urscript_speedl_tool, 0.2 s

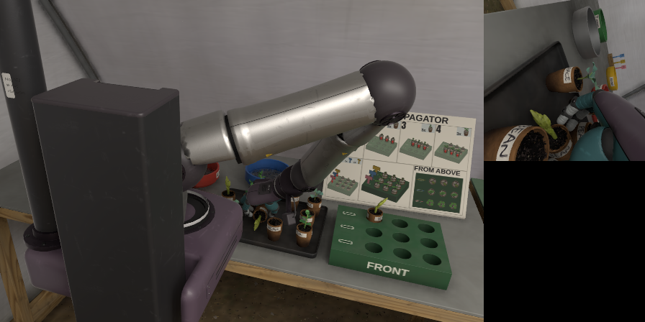R 74 626 955, 10 85 52, -98 0 20, 44, tips 15 17 125, 24 76 125, 6 76 126, -10 40 66, -21 39 60. Base. Camera 662, 1 44 90, 100 -3 0

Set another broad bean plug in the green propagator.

speedl(in_tool([0.002, 0.001, 0.003, 0.00, 0.00, 0.00]), a=5)
rq_move(160)
set_thumb([0.001, 0.019, 0.000])
set_index([0.000, -0.021, 0.000])
set_middle([0.000, -0.021, 0.000])
set_ring([0.000, 0.000, 0.000])
set_little([0.000, 0.000, 0.000])
set_base([0.000, 0.000, 0.00])
